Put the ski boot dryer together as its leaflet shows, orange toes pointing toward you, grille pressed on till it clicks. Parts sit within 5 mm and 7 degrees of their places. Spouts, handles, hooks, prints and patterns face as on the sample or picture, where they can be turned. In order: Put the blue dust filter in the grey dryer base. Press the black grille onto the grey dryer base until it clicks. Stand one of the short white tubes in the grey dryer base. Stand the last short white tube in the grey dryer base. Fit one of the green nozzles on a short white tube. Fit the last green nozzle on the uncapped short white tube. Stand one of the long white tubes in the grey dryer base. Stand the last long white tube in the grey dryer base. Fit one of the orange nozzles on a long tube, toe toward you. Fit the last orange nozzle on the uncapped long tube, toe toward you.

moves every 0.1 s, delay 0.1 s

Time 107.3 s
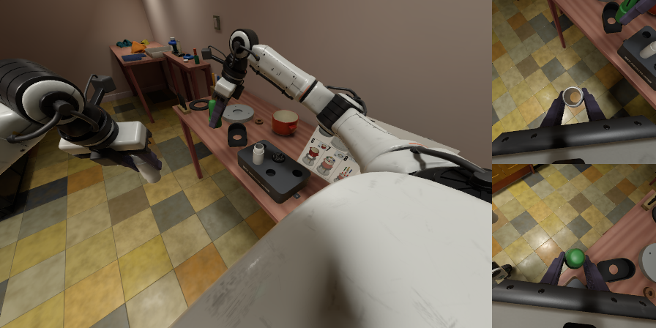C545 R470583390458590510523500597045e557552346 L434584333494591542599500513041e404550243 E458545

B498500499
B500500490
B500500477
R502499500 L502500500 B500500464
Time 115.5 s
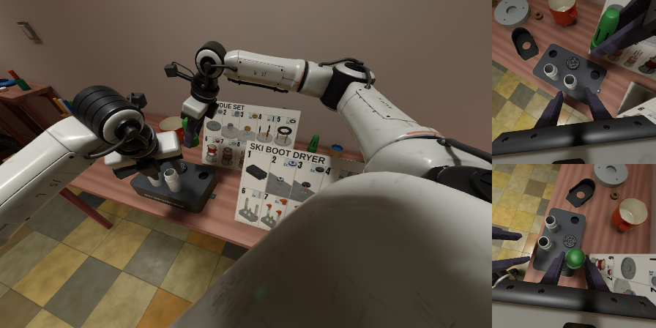C545 R449588362459591510522500598045e551537348 L446590329486590541594500533054e410555248 E458545

R469514459 L526500451499497499500e486488491
R471515462 L527503451e488477494
R479516472 L526509452498498500500e492474497
R488515484 L524515456498498500500e496482499
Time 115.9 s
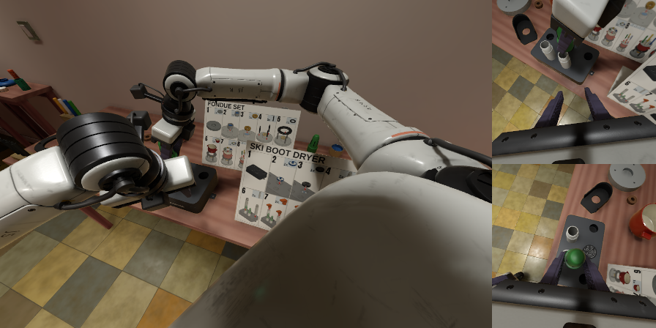C545 R438595346459591509522500598045e540539348 L458591308484590540593500537054e405547245 E458545

R495509493 L517519469e500497500
L510520483e500508499
L504513493e500507499
Le501503500
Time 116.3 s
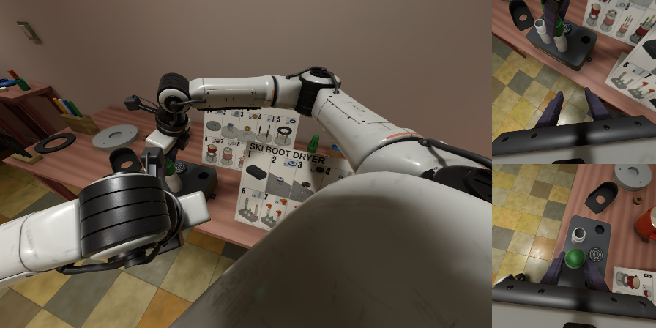C545 R436597344459591509522500598045e538540348 L463598299484590539593500538054e405548244 E458545

hold
hold
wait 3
L499500501
hold
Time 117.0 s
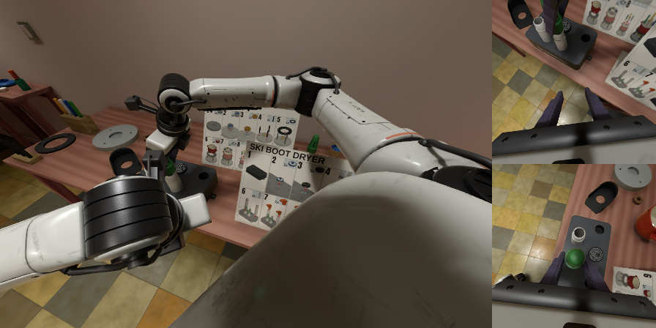C545 R436597344459591509522500598045e538540348 L463598299484591539593500537054e405548244 E458545

hold
hold
R500504499
R501509499
R501513499
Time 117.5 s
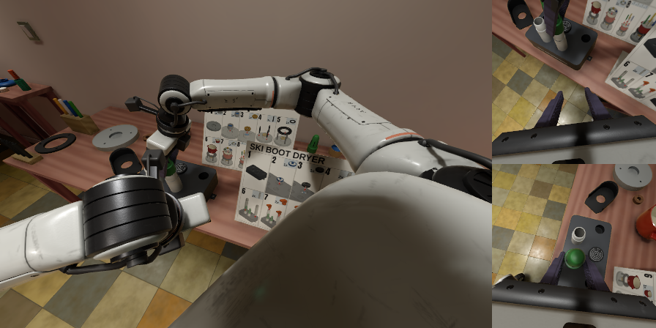C545 R436599344459591509522500598045e539541348 L463598299484591539593500537054e405548244 E458545

R500513500
R500508500
hold
L500501500
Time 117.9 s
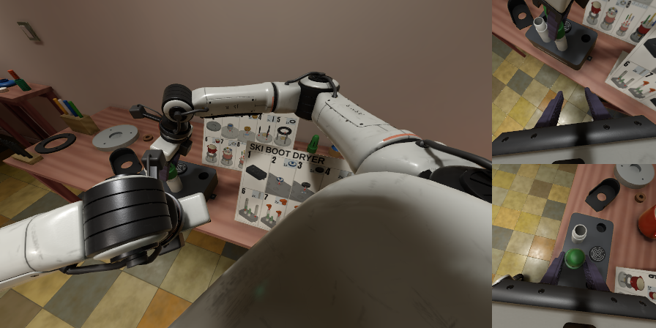C545 R436602344459591509522500598045e539542348 L463598299484591539593500537054e404548244 E458545

hold
R500504500
R500509500
R500514499
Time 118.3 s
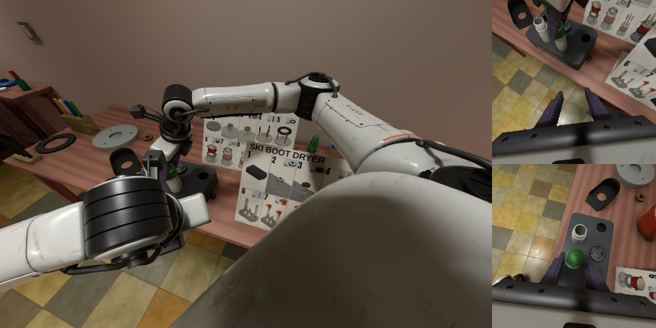C545 R436603345459591509522500598045e539543348 L463599299484591539593500537054e404548244 E458545

R500517499
R500516499
R501512499
R501513499
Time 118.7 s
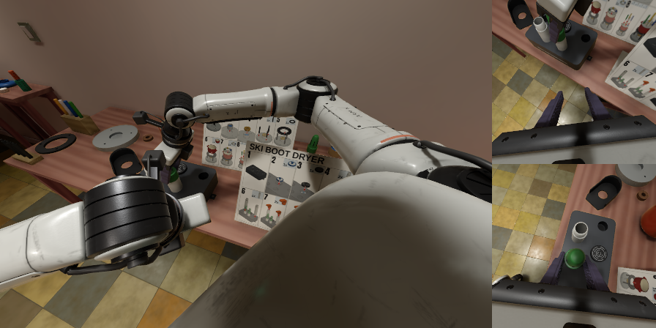C545 R436606345458590510522500598045e538544348 L463599299484591539593500537054e404548245 E458545

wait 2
R501507499
R501502499499500499510
R501501499499500499509
hold
